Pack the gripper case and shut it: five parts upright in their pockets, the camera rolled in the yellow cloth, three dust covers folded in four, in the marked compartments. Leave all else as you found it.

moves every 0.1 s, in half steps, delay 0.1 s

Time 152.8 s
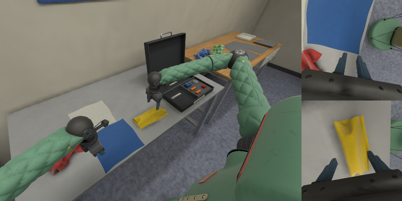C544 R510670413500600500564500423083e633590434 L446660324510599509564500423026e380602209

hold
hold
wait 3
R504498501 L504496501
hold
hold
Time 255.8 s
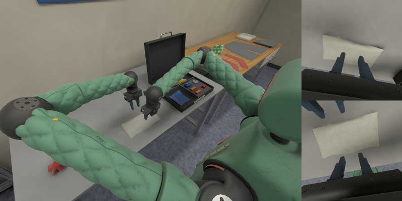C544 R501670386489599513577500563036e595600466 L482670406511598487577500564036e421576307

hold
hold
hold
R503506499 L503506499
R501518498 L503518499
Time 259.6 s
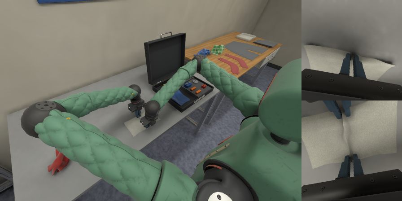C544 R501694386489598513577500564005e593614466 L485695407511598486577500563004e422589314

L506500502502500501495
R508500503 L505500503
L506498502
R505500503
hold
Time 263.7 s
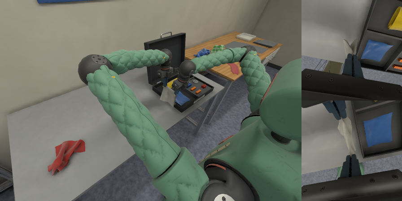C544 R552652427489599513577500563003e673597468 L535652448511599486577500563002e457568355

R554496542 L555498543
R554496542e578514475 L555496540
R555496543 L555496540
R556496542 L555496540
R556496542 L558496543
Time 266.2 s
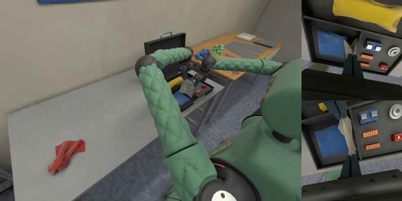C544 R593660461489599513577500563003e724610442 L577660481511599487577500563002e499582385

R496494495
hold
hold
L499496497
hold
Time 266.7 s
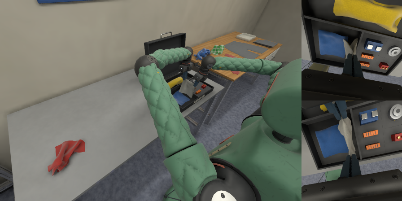C544 R593660460489599513577500563003e724610443 L576660481511599487577500563002e499582385

hold
hold
hold
hold
hold
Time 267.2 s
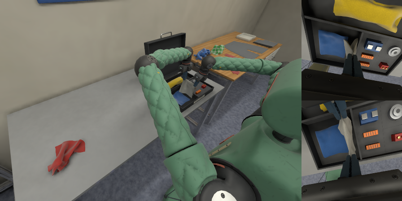C544 R593660460489599513577500563003e724610443 L576660481511599487577500563002e498582385

hold
hold
hold
hold
hold
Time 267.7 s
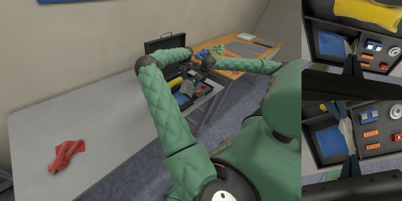C544 R593660460489599513577500563003e724610443 L576660481511599487577500563002e498582385

hold
hold
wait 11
R495500492503498499500 L495500492501500498500
R489506488504498498500e486494510 L489504488502500497500
R482510484503500495500 L482510484503500495500
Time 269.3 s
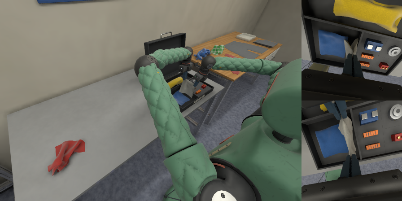C544 R593661460489598514577499564003e723610444 L576661480511599487577499563002e496582384

R478512479504500493500 L478514479504500493500
R478516476507500493500 L476516478505500492500e469514489
R476518478507500493500 L476516478507500493500e469514489
R480516480507500493500 L478516479507500493500e468522491
R480518480505500492500 L479520477508500491500e463530490
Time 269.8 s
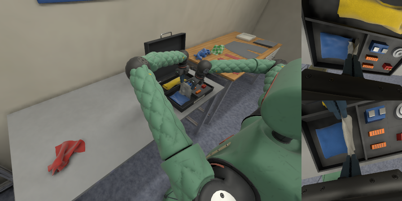C544 R587665455495598519577492563003e714609450 L570665476517598492577492563002e485583380

R478518479508500491500 L478520479507500490500
R478520479509500489500 L479520481508500488500
R479518481509500489500 L480518482509500489500
R480520482509500489500 L480520480508500491500
R481520481508500491500e448498526 L481518478508500491500
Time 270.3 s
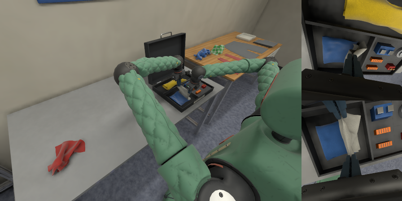C544 R581671451504597526576480562003e701609458 L565671471526597499576480562002e473587374

R480520480508500491500 L481518481509500489500
R480518480509500489500 L479518481509500489500
R480518480508500488500 L479518481508500488500
R480518480508500488500 L478518479508500488500
R477516480509500489500 L480516480509500489500
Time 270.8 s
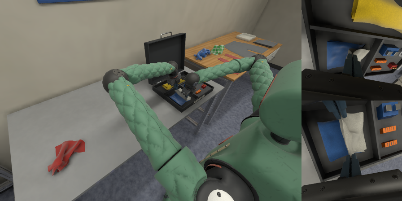C544 R576677446513594533573469561003e686609464 L559677467535593506573469560002e462594367

R478514479509500489500 L480514480509500489500
R478514479510500488500 L478516479510500488500
R478514479510500488500 L478516479510500488500
R478516479509500489500 L477514480509500489500
R478516479509500489500 L478516479509500489500
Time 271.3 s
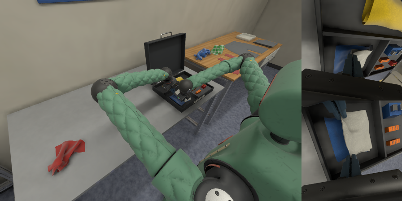C544 R570682442522589541569456557003e668610470 L553682462544589514570457557002e451601359

R480516480509500489500e432496516 L481514481509500489500
R484514485e446480510 L484514485
R490512489e466482504 L490514489
R497506493e489492502
Re493500500 L502500497
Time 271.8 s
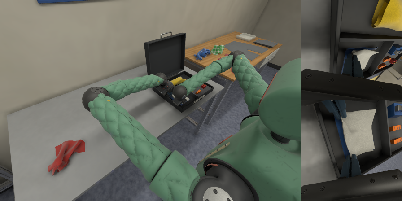C544 R566687438527585545567450555003e657607472 L549687459549585518567450555002e446605354

L499496497
hold
hold
hold
R499498497500500500511 L499496497500500500512
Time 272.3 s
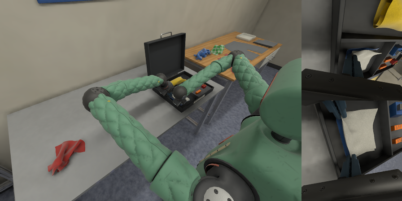C544 R566687438527585545567450555003e657606472 L549687459549585518567450555002e445605354

hold
hold
L502496497
hold
hold
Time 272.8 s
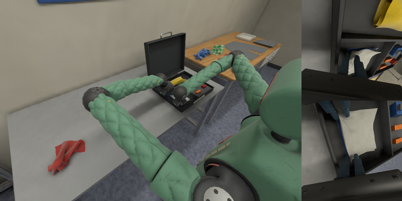C544 R566687438527585545567450555014e657606472 L549687459549585518567450555014e445605354

hold
R498490496 L496492495
R494484494e484480499 L493484493
R489474488e474458500 L489472488
R485464483e474462500 L485464486
R483458482499500502500 L484458485499500502500
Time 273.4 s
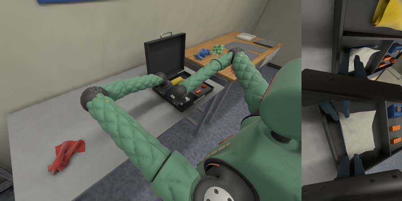C544 R564682437527585545567450555014e653599472 L547682457549585518567450555014e443602352

R485458483497500505500 L484458485497500505500
R485456486491500511500 L487456484491500511500
R485454486485500516500 L485454483486500517500
R484454485481500521500 L487456484483500522500
R485456483483500522500 L484454485483500522500
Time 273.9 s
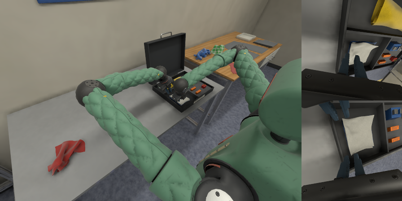C544 R560671433517592536572464559014e659596471 L543672453539592510572463559014e446590352

R484458485484500521500 L484454485482500520500
R484460485485500519500 L484458485484500518500
R486468489489500514500 L488468490489500514500
R493476493492500509500e518498495 L491478492491500511500
R496488495 L497490493
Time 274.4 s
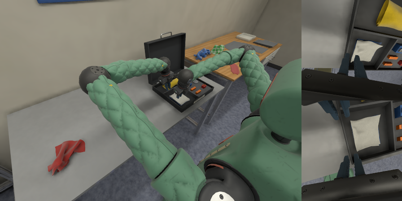C544 R557663430503597526576481563014e667596469 L540663451526597499576481562014e450579353

R498494496499500502500 L499494497499500502500
hold
hold
R497496493499504502500 L488496490502502501500
R492496487499508502503 L469496482502504501500
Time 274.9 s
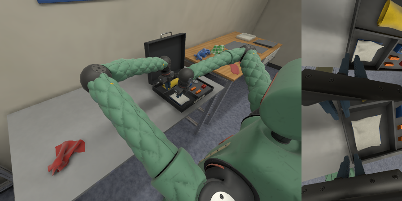C544 R557662430502597524576483563014e668595469 L540662451524597497576483562014e452578354

R483494479498514503500 L440494471501506503500
R474492474494520506504 L416492460501510503503
R471492471493524507500 L401490454502512504500e451504444
R469492470493524507500 L397492452502512504500e453504443
R470492469495526508500 L399490453502512504500
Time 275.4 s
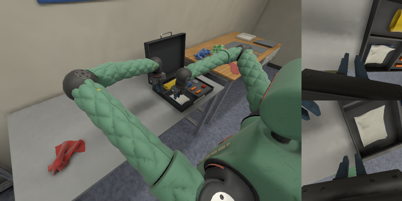C544 R550661424501598519587490548018e660595471 L517661441521598497582484555017e439576339

R472492470496526507503 L401490454502512504504
R471492471493526507500 L397490452501512506500
R468492472493526507500e462500504 L396492451501512506500
R468494472493524507500e466498504 L399492453501512506500
R468494472495524508503 L399490453502512504503
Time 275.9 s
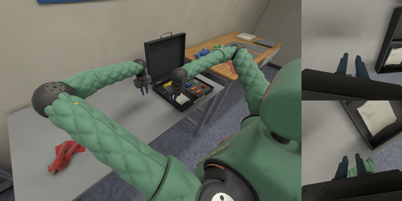C544 R542660417499599514596498527021e651594472 L491660429517598497588486545021e427577320

R470494473495524508500 L399490453502512504500e470510440
R468494472493526507500 L399492451501510506500e473508439
R468494472493526507500 L401492450501510506500e474510440
R468494472494526506500 L403494447501512506500e474516438
R462494470497530505500 L411494449502516504500e478514443
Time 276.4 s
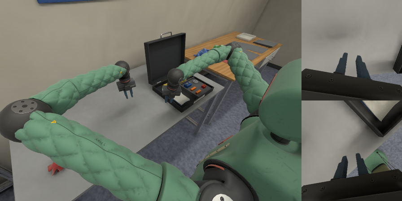C544 R534659411495599509600505506024e644594472 L467658418513599497592489537024e420578304

R457496467497532505503 L427496455503516502500
R455496466496534502500 L433496456503518502500
R454496465497536501500 L437498457503518502500
R452496467497538501500 L441498459503518502500
R452498467497538501500e424500491 L441498459503518502500
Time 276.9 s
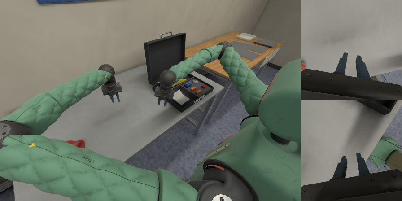C544 R521659402496600508596506471027e625593472 L446658406511599498597490520024e414582284

R451498468497538501500e427500491 L442498457503520502500
R451500468497538501500e430502490 L443498456503520502500
R451500468497538501500e431506489 L444500454503518502500
R450500470497538501500e435502486 L445500457503518502500
R450500470496538502500 L445498457503518502500e495514463
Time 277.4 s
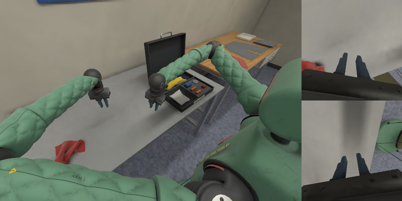C544 R508659394498600506580505440027e607591468 L430659394509600500600491503024e411585269

R452500471496538502500 L445498457502520504500
R453500469499536502500 L445496457502520504500
R453502469499536502500 L445500457503518502500
R450500470497538501500 L443498456503518502500
R450500470497538501500 L443498456503518502500
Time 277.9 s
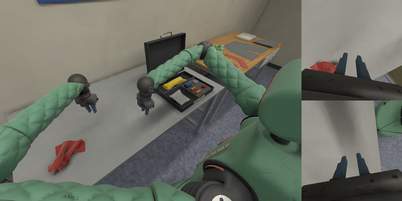C544 R494660387500600504555504417027e591591464 L415659383507600501599493485024e411588256

R450500470497538501500 L443498456503520502500e500512471
R452500471496538502500 L445500457503518502500
R452502471496538502500 L444498454503518502500
R450502470497538501500 L446500455503520502500
R449502472499538502500 L446500455503520502500
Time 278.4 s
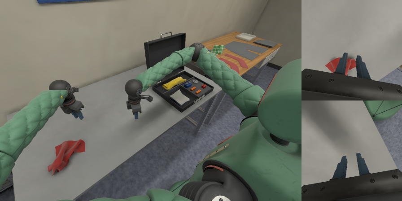C544 R482661380500600502526501404027e580592459 L400660372507600503595495470024e411591246

R449502472499538502500 L446500455503518502500e502512475
R449504472497536501500e444506468 L451500458503516502500
R446504470497536501500 L454498461502516501500
R443504467499538502500 L459500464501516503500
R438506467501538503500 L462500466501514503500
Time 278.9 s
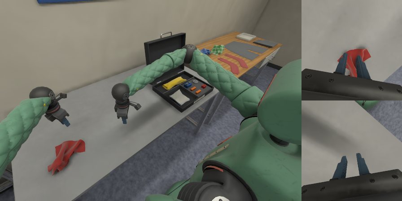C544 R465663371501600500489500401027e563592450 L385661361506600505588497453024e412595235

R436508466502538501500 L465500465500514500500
R436508466500538500500 L466500468500514500500
R438508467499538502500 L466500468502512501500
R437508469501538503500 L467500467501512503500e501504496
R438508467502536501500 L467500467501514503500
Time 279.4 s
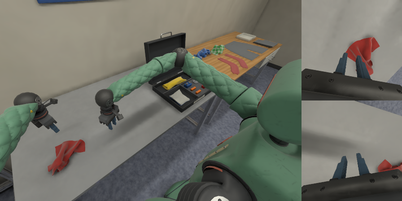C544 R448666362500600500455500411027e548593438 L375662352506600505582498443024e413597229

R436508466500536500500 L464500467502514501500
R435510467499538502500 L464502464500514500500
R435510467501538503500 L465502465500514500500
R437508469502538501500 L467500467501514503500
R435508467502538501500 L467502467501514503500
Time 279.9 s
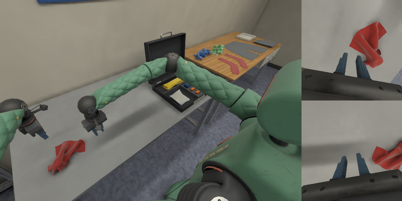C544 R430669354501600500428500431027e534596424 L365664343506600505574499433024e414599224

R438508467499538502500 L467502467500512500500
R436508466499538502500 L467502467500512500500e497500508
R439508470502536501500 L469500468501512503500e498498506
R445506471502534501500 L470498469501512503500e498508503
R459504478501526503500 L478498476500510500500e496510509
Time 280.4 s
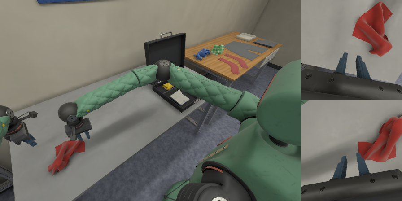C544 R413672346501600500409501459027e522599408 L356665335506600505566500425024e415600221

R474500485501516503500 L487498484500506500500
R490502493499508502500
L501496498
hold
L503496499
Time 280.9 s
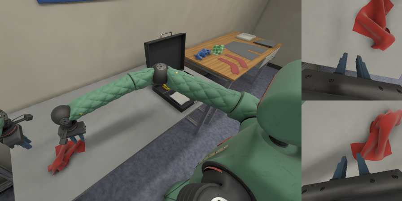C544 R409673344500600500406500466027e520600405 L353665333506600505564500423024e415600220

hold
hold
R504496501 L504496501
R506496502 L508496503
R505496503
hold
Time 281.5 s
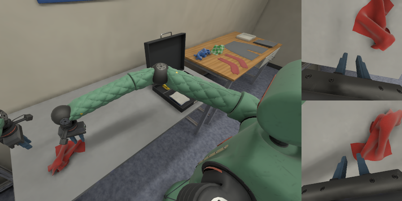C544 R409673344500600500406500466027e520600405 L354665333506600505564500423024e415600220

hold
hold
R502506497
R501516496500502500500
R499532494500506500500
R496542495502508501500
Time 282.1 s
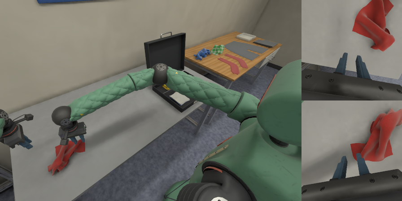C544 R409675344500600500406500467027e519602404 L354665333506600505564500423024e415600220

R494548494502506501500
R494548494500506500500
R495544497
R497540498
R498532499
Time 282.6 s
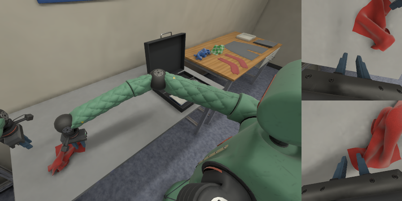C544 R407687343500600500404500472027e518608402 L354665333506600504564500423024e415600221

R499524502
R502516501
R503510499
R504506498
R503502499
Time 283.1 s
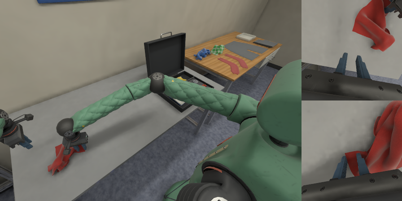C544 R406694343500600500404500472027e517612400 L354665333506600504564500423024e415600220

R503498499500500500497
R503498499500500500496
R503498499500500500509 L503496499
hold
hold
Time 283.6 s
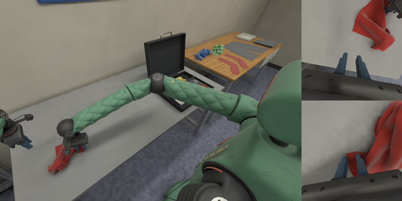C544 R406695343500600500404500472026e517612400 L354665333506600504564500423024e415600221

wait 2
R503500499
R503500499500500500496
R501502498
R499502497500500500492
R498502499
R498502499502500501490
R498502499
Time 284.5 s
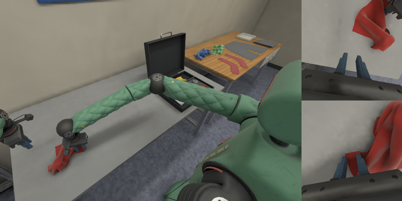C544 R405695342500600500404500472026e516613400 L354665333506600505564500423024e415600221

R498502499500500500500
R498502499500500500493
R498502499500500500492
R499502497
R499502497500500500495
